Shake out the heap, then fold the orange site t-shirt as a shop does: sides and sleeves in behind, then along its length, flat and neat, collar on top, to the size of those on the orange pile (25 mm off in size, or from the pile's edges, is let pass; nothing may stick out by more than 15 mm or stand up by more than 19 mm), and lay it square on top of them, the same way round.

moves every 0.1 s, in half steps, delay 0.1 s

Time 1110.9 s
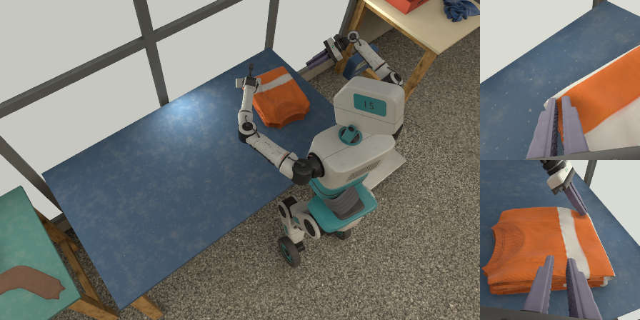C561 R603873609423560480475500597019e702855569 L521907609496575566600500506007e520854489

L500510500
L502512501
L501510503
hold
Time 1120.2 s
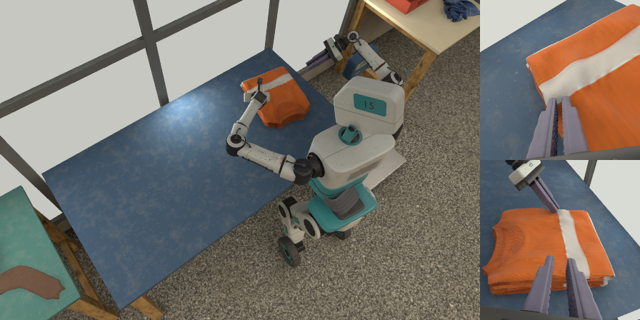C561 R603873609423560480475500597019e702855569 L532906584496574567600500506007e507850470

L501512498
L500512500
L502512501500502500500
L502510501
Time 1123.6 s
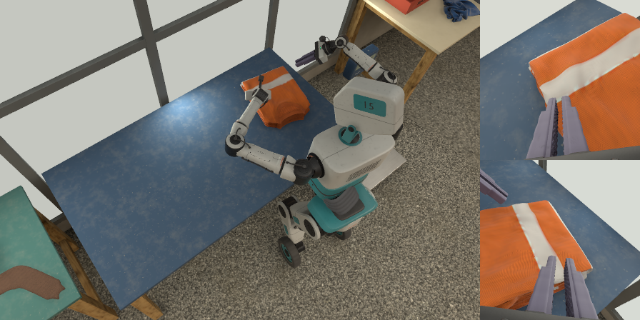C561 R587882622426567508511501599013e694854570 L533898580496575566600500507007e506846467

R469524531498530495500 L506500485
R472532530499530493500 L506504485500500500500
R473528528501530494500 L508500486
R477528528501528494500 L509500484
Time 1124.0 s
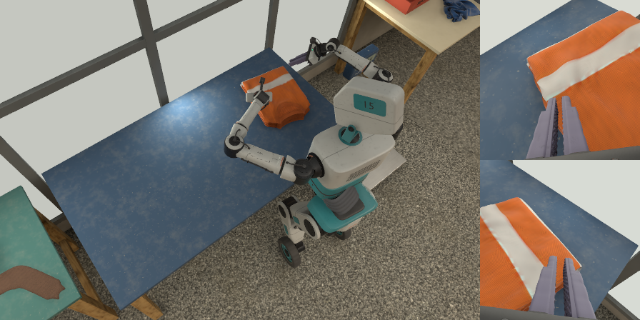C561 R581887629432570523533501594010e688852571 L535898577496574567600500507007e505846464

R479528525500526496500 L509500484
R480528523500524496503 L509502484
R484526521500520496500 L510504483
R486526517499516497500 L511506481
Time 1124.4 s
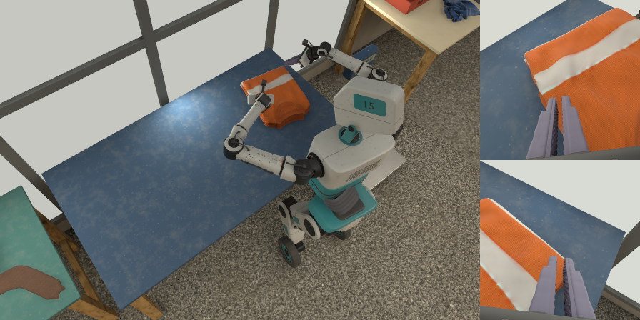C561 R577893634440572534549500587010e680852571 L537898573496574567600500506007e504846462

R488526514499514497500 L509506480
R490526513499514497495 L509508480
R491522511498512499500 L510508483
R495518509498508499500 L508506486
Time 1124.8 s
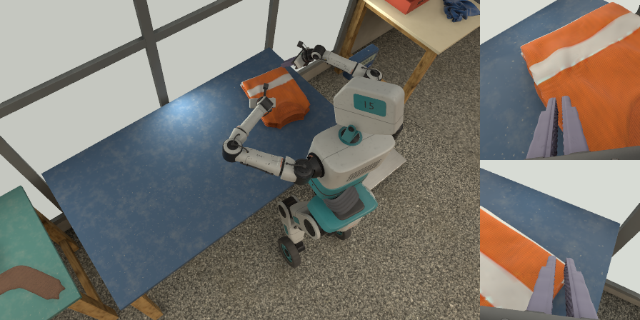C561 R574899637445574539558500582007e675852571 L539899569496574567600500506007e503847460

R497510505 L505504491
R499502502500502500500
hold
hold
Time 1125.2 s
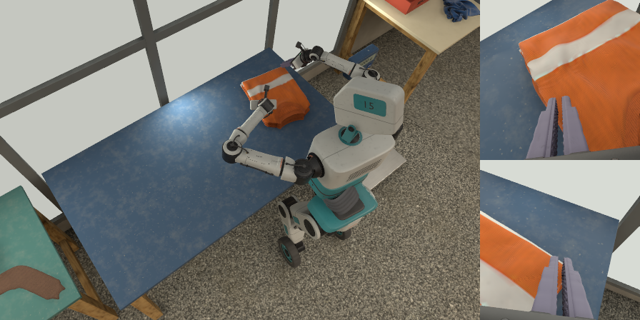C561 R574900637446574540559500580007e674853570 L539900568496575567600500506007e503847459

R500500500
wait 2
R500504500 L502502501
R498508499 L502508501
R498510499 L500512500
R500510500 L500512500502502501500
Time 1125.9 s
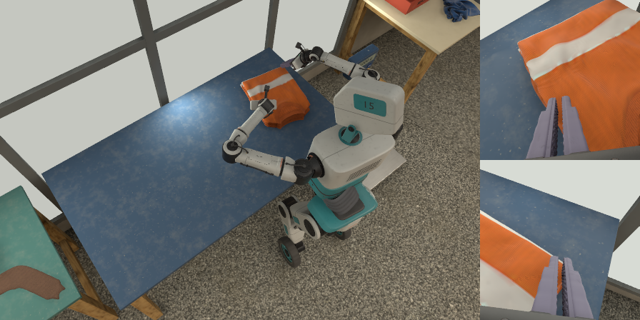C561 R574901637446574540559500580007e674853570 L540901568496575567600500506007e503848459

R501510498 L500510500
R500510500 L502510501500500500500
R498510499 L502510501
R498510499 L500510500
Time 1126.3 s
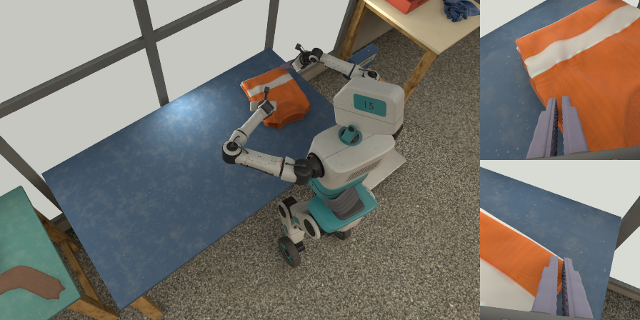C561 R574904637446574540559500580007e674854570 L540904568496574567600500506007e503849459

R498510499 L500510500
R500512500 L500512500
R500512500 L502512501
R500512500 L502510501
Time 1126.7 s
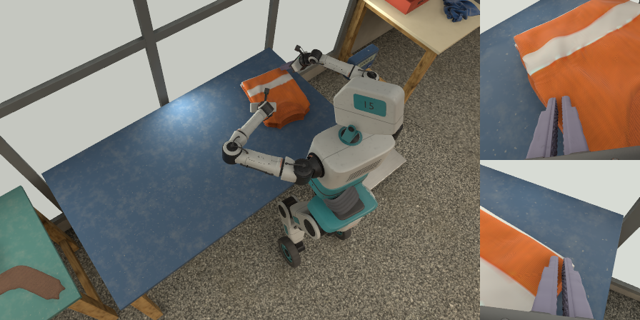C561 R573906637446574540559500580007e674856570 L540906568496574567600500506007e503850460

R500510500 L502510501
R498510499 L502510501
R498510499 L502510501
R500510500 L500512500
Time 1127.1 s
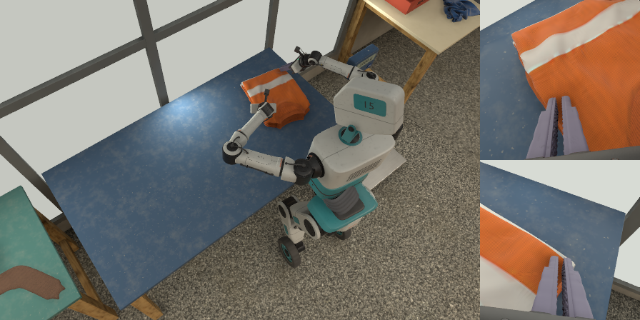C561 R573908637446574540559500580007e673857570 L540908569496574567600500506007e503851460

R500510500499500497500 L500510500
hold
L500504500500500500500
R500504500500500500500
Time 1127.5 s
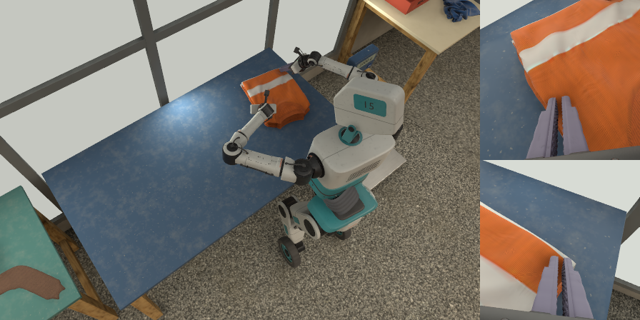C561 R573909637447574540559500580007e673857570 L540909569496574567600500506007e503852460

hold
hold
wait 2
R500498500 L501500498
R500490500 L501496498
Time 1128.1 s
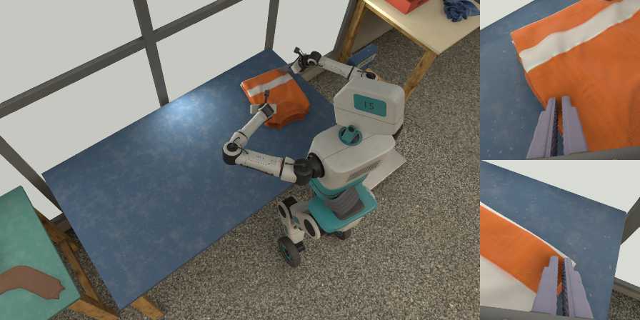C561 R573909637446574540559499580007e673857570 L541909568496574568600500506007e503852460

R501482498 L499490497
R501478498 L499486497
R503478499 L500482500
R503480499 L498480499498500499500
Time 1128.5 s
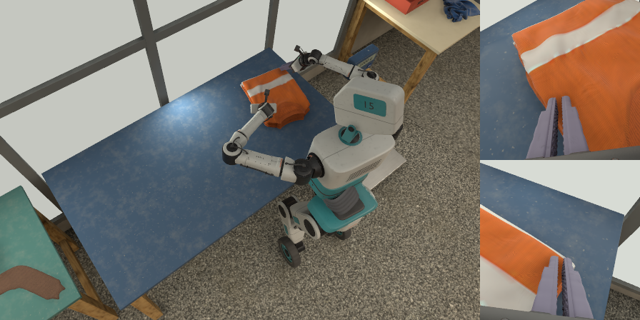C561 R573904637447574540559499580007e674855570 L540906568496574567600500506007e503851459

R503480499 L499478497
R504482497 L497474496
R508486491 L496468495500506500500e499480490
R513488482 L492464493500512500500e496474482
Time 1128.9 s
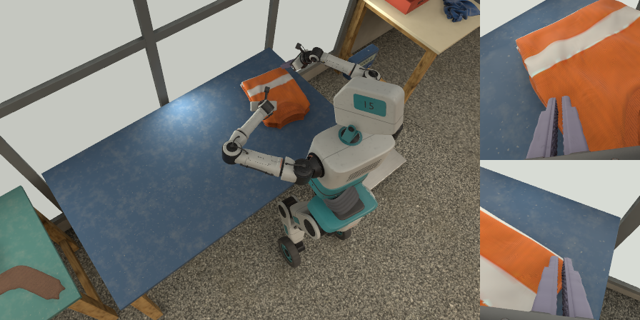C561 R575901636446574540559500580007e676853571 L540900567497575567600500504007e503848458

R516492475 L487460490500514500500e494480474
R518496471497500501500 L484460488500516500500
R514496478 L484464491503522499500
R509500484500500500500 L487468495505526498503
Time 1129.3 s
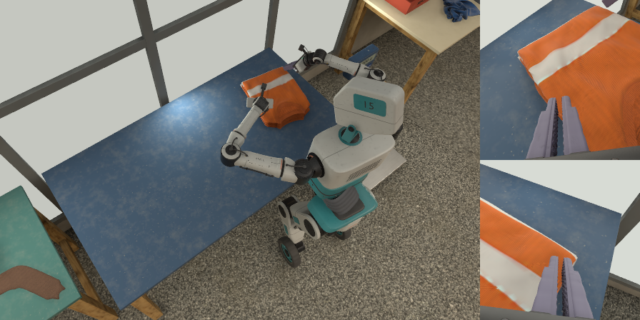C561 R578899630446574540560500580007e682852571 L537892565506574567600500491007e501844452

R505502487 L486470497506528497500
R506500490 L488470498506530497505
R505500491 L489472496506530497500
R503502490 L488474498506528497500
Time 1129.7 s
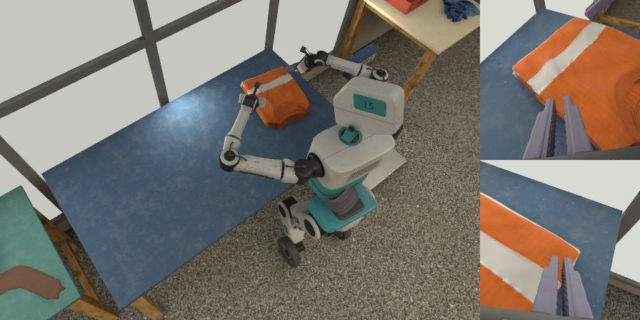C561 R579899628446574540560500580007e685852571 L534885564523570567595498470012e500845446

R504502493 L487476499506528497500
R504502493 L488478500508528498500
R503502495 L488480500508528498500
R503502495 L488482500505526498504
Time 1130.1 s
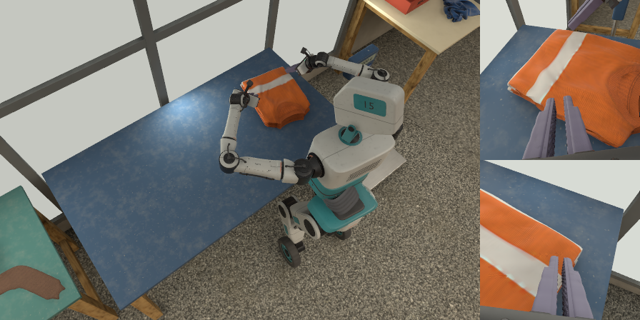C561 R580900626446574540560500580007e686852571 L531880564539566565587498450012e500848447

R502504497 L490484501505524498500
R502504497 L492486502505522498500
L489490503505520498500
R499502497 L489492503505518498505
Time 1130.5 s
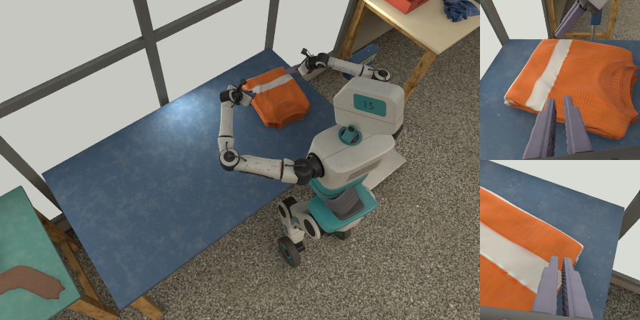C561 R580900626446574540560500580007e687852571 L529877565550563560577499436012e501850451

R500504500 L492494502504516497500
R500504500 L494496503503514499500
L496498503503508499500
hold
